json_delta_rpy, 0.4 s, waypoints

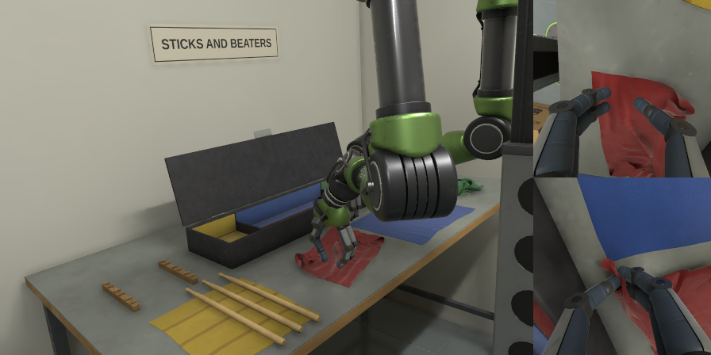R 481 -207 841, 0 0 -100, -99 14 0, 0, tips 0 -7 145, 12 3 147, -12 2 146. L 315 78 852, 0 0 -100, 99 13 0, 31, tips 0 25 146, 12 -23 147, -12 -23 147. Base. Camera -289 822 1295, 72 -65 -24, -68 -73 -8

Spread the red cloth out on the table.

{"right": {"position": {"x": 4.5, "y": -1.7, "z": -10.9}, "rotation": {"roll": -0.1, "pitch": 0.2, "yaw": 0.0}, "thumb": {"thumb_x": 0.0, "thumb_y": 28.8, "thumb_z": -18.2}, "index": {"index_x": 0.0, "index_y": -24.2, "index_z": -14.4}, "middle": {"middle_x": 0.0, "middle_y": -22.6, "middle_z": -13.4}}, "left": {"position": {"x": -17.6, "y": -1.4, "z": -7.9}, "rotation": {"roll": 0.0, "pitch": 0.1, "yaw": -0.2}, "thumb": {"thumb_x": 0.0, "thumb_y": -0.8, "thumb_z": -0.7}, "index": {"index_x": 0.0, "index_y": 0.4, "index_z": -0.2}, "middle": {"middle_x": 0.0, "middle_y": 0.5, "middle_z": -0.2}}, "base": {"forward": 0.4, "left": 0.1, "turn_left": 0.0}}
